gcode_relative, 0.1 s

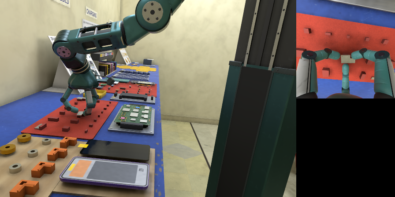R 418 -246 13, 0 0 -100, 72 69 0, 33, tips 0 -24 136, 21 12 136, -21 12 136. Base. Camera 474 457 262, -38 -89 -25, -93 37 9

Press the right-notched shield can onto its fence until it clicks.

G91 G1 X0.0 Y0.0 Z0.0 A0.0 B0.0 C0.0 S32.3
